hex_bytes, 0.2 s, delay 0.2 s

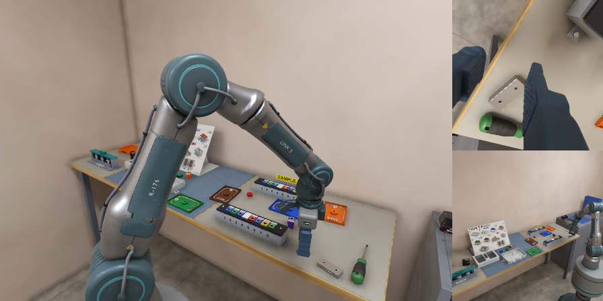R 235 498 630, 6 98 19, 30 -20 93, 44. Base. Camera 597, 0 32 95, 100 0 0

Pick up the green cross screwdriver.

6787958417C77863E4834800800800
